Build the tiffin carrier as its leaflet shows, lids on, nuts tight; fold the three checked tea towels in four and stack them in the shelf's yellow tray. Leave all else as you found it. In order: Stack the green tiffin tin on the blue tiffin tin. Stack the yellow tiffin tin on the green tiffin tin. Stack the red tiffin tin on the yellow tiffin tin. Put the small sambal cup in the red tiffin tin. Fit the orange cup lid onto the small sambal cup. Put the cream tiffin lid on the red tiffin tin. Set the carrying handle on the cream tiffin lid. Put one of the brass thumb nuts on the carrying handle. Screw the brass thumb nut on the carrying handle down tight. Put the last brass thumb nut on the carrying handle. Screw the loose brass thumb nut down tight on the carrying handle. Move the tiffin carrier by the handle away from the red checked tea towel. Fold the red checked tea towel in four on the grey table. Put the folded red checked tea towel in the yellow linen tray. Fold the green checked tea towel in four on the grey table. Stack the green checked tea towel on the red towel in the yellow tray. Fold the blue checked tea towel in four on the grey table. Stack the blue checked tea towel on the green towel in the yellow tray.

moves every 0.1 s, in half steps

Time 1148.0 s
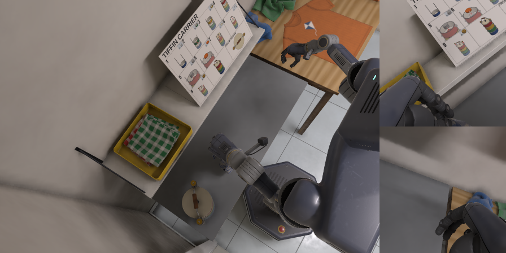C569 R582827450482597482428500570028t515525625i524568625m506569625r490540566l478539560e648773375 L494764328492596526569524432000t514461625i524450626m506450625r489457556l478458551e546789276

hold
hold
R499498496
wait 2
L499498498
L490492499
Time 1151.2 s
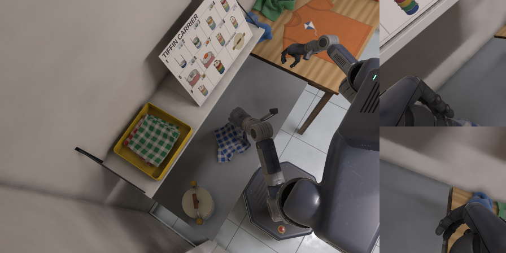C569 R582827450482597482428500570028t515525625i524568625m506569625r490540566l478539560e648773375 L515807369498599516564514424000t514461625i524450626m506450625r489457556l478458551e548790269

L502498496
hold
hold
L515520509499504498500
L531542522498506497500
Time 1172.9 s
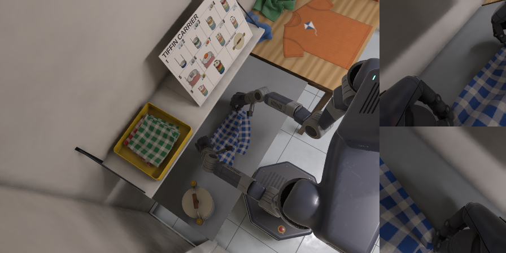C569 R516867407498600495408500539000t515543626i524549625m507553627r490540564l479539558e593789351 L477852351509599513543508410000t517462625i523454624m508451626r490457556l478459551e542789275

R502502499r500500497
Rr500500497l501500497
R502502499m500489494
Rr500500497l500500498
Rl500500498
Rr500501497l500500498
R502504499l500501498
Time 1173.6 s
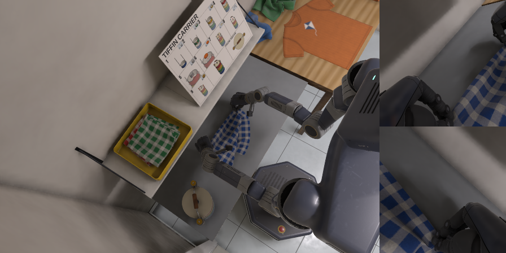C569 R516867407498600495408500539000t515546625i524550626m505553626r490541558l479539553e593789351 L477851351509599513543508410000t517462625i523454624m508451626r490457556l478459551e542789275

Rr500501498
Rr500501498l500501499
Rl500501499
Rr499501499
Rr499502499l500501499
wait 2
R508492497499498503500 L509496496503498501500
R511478495501496504500 L519492492504496502500
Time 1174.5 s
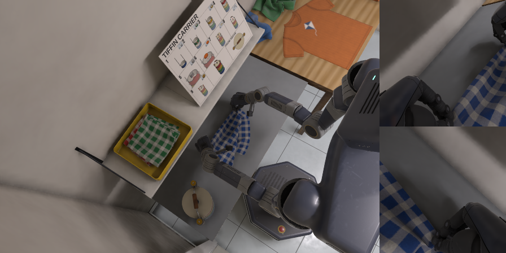C569 R516867407498600495408500538000t515545625i524550626m505553626r490543556l478541551e594789351 L477851351509599513543508410000t517462625i523454624m508451626r490457556l478459551e543789274

R511466495502496506500 L527490490504496502500
R516462495500496507500 L530488487504494502500
R523458492500496507500 L532486486504494502500
R529454490500494507500 L533482488504494502500
R536450489501494509500 L533478488504494502500
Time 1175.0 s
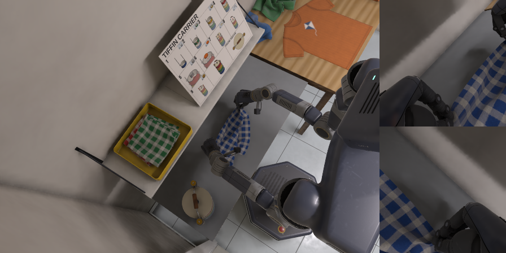C569 R521856405491600495406493534000t515545625i524550626m505553626r490543556l478541551e605790350 L485848348506598518548513413000t517462625i523454624m508451626r490457556l478459551e549790264

R539448486501494509500 L533474485504496502500
R542448484501494509500 L537468483506496501500
R543448486501494509500e570490504 L537462483504496502500
R543448486501494509500 L537460483504496502500
R543448486500494507500 L535462484504496502500
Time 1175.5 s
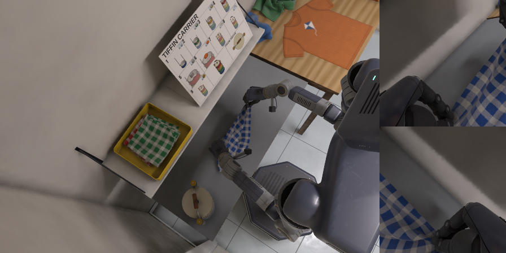C569 R532842402483599496405485529000t515545625i524550626m505553626r490543556l478541551e625787350 L494839344503598522552517416000t517462625i523454624m508451626r490457556l478459551e556788252

R542450487500496507500 L532464484504496502500
R538454489502496506500 L531466485504496502500
R529464490502496506500 L523472487503496501500
R522474493501496504500 L516480492503498501500
R512486497 L509490496
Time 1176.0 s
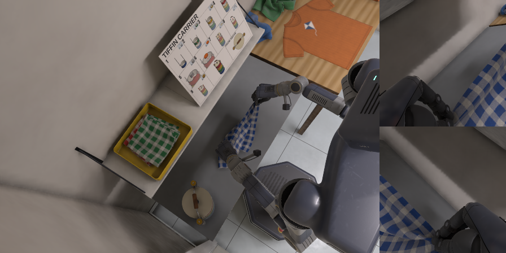C569 R541831399478597497405479525000t515545625i524550626m505553626r490543556l478541551e638782349 L501830341500597525554521418000t517462625i523454624m508451626r490457556l478459551e560785244

hold
hold
hold
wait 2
R502500499
hold
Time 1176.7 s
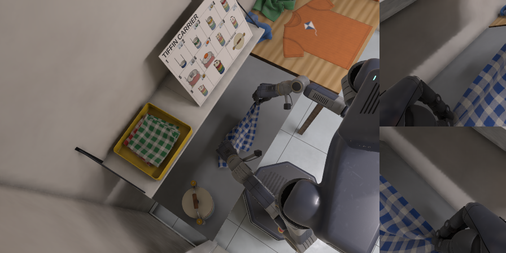C569 R541830399478597496405479524000t515545625i524550626m505553626r490543556l478541551e638782349 L501830341500597525554521418000t517462625i523454624m508451626r490457556l478459551e561785244

hold
hold
R502486496 L502486496
R505472497501500502500 L506472494
R508458495 L508458495501500502500
R510448493499500503500 L510448493
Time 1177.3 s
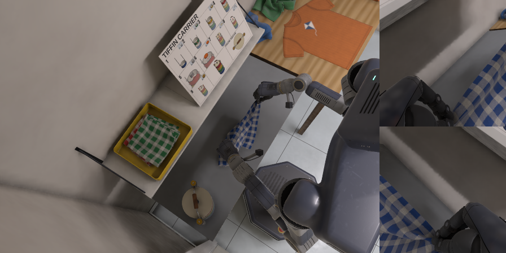C569 R542823398477597497405478524000t515545625i524550626m505553626r490543556l478541551e639782348 L502823340500597526554522419000t517462625i523454624m508451626r490457556l478459551e561785243

R510442493 L510442493501500502500
R510440493501500502500 L510442493
R510440493501500502500 L509440492503500501500e497498492
R510440493 L509440492
R510440493501500502500e504498502 L510440493501500502500
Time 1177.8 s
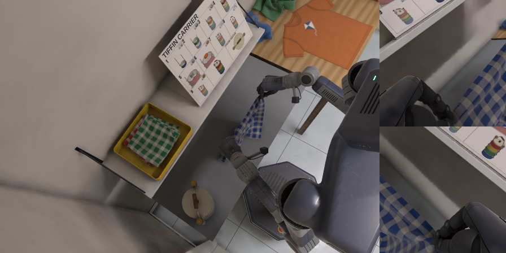C569 R544807397475597497406477524000t515545625i524550626m505553626r490543556l478541551e640781347 L504807338499596527554523419000t517462625i523454624m508451626r490457556l478459551e562784242

R510440493 L510440493
R510440493499500503500 L510440493501500502500
R510440493499500503500 L510440493503500501500
R510442493 L510442493
R507446493501500502500 L508446495
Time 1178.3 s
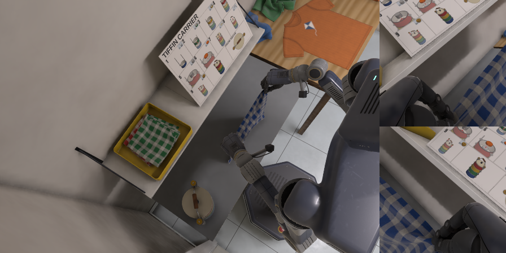C569 R547791395473596498406475524000t515545625i524550626m505553626r490543556l478541551e638782347 L507791337498596528554525419000t517462625i523454624m508451626r490457556l478459551e560785244

R506456494 L507456496501500502500
R505468497 L505470497
R505484497 L505484497
hold
hold
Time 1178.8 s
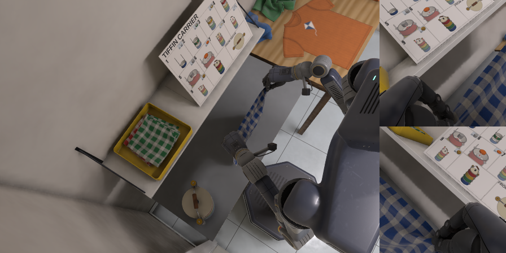C569 R547785395473596498406474524000t515546625i524550626m505553626r490543556l478541551e634784348 L508785336497596529554526420000t517462625i523454624m508451626r490457556l478459551e558786247

hold
hold
hold
hold
hold
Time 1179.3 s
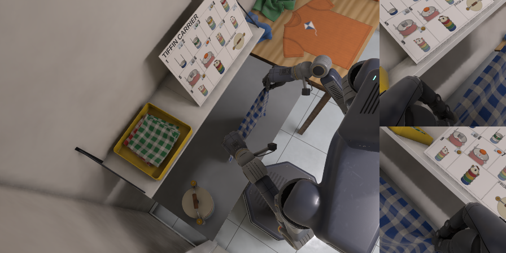C569 R547785395473596498406474524000t515546625i524550626m505553626r490543556l478541551e634784348 L508785337497596529553526420000t517462625i523454624m508451626r490457556l478459551e558786247

hold
hold
hold
hold
hold
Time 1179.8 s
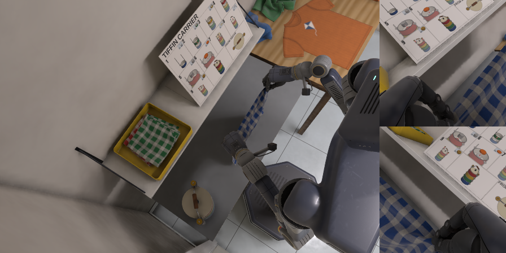C569 R547785395473596498406474524000t515546625i524550626m505553626r490543556l478541551e634784348 L508785337497596529553526420000t517462625i523454624m508451626r490457556l478459551e558786247

hold
hold
hold
hold
hold
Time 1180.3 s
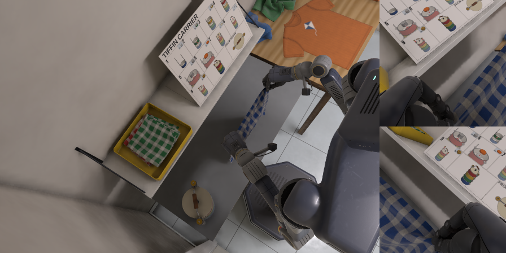C569 R547785395473596498406474524000t515546625i524550626m505553626r490543556l478541551e634784348 L508785337497596529553526420000t517462625i523454624m508451626r490457556l478459551e558786247

hold
hold
hold
hold
hold
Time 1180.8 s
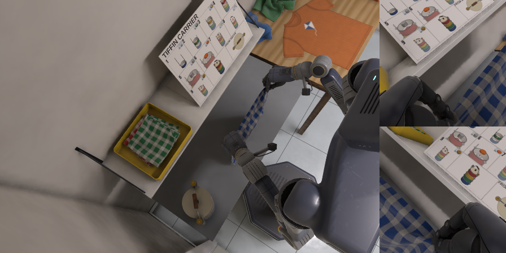C569 R547785395473596498406474524000t515546625i524550626m505553626r490543556l478541551e634784348 L508785337497596529553526420000t517462625i523454624m508451626r490457556l478459551e558786247

hold
hold
hold
hold
hold
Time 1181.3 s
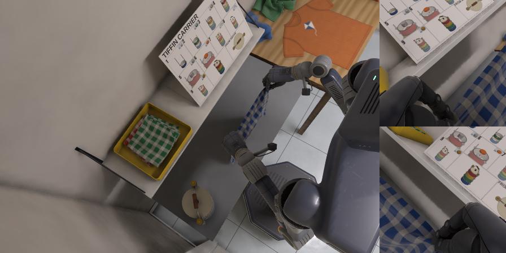C569 R547785395473596498406474524000t515546625i524550626m505553626r490543556l478541551e634784348 L508785337497596529553526420000t517462625i523454624m508451626r490457556l478459551e558786247

hold
hold
hold
hold
hold
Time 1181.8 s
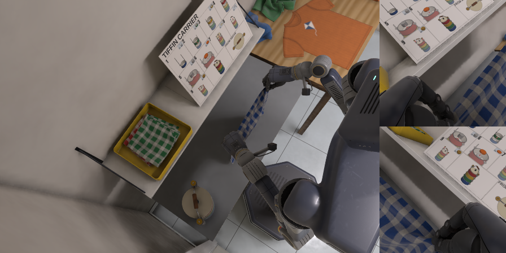C569 R547785395473596498406474524000t515546625i524550626m505553626r490543556l478541551e634784348 L508785337497596529553526420000t517462625i523454624m508451626r490457556l478459551e558786247

hold
hold
hold
hold
hold
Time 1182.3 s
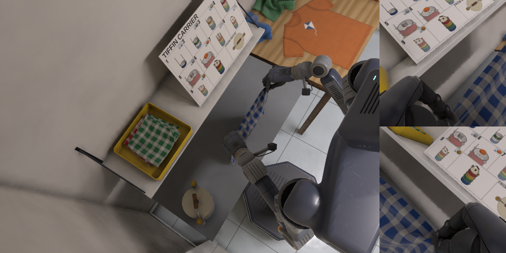C569 R547785395473596498406474524000t515546625i524550626m505553626r490543556l478541551e634784348 L508785337497596529553526420000t517462625i523454624m508451626r490457556l478459551e558786247

hold
hold
hold
hold
R512502492499496498500 L511502491499502498500
R523504485499492496500 L522504483496504498500
